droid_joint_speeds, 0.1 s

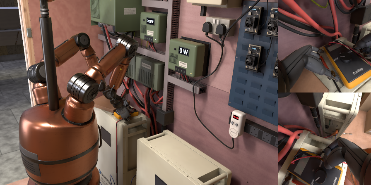R joints -8 56 2 133 59 -49 81, 413 -121 19, 71 22 -67, -29 -77 -57, 0, tips 18 37 67, 15 39 104, 5 37 62, -9 34 56. L joints -2 60 -1 114 -47 -29 37, 453 -37 20, -20 -52 -83, -94 35 0, 61, tips 13 11 103, 13 -89 104, 5 -37 63, -9 -34 56. Torso joints 75. Camera -716 -1110 754, 72 59 -36, 64 -77 2

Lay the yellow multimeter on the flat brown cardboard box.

[-0.08, 0.01, 0.04, -0.04, 0.13, -0.01, -0.04, 1.00, 0.000, 0.000, 0.000, 0.000, 0.000, 0.000, 0.000, 0.000, 0.000, 0.000, 0.000, 0.000, -0.06, 0.00, -0.01, 0.03, 0.09, -0.02, -0.04, 0.25, 0.000, 0.000, 0.000, 0.000, 0.000, 0.000, 0.000, 0.000, 0.000, 0.000, 0.000, 0.000, 0.000]
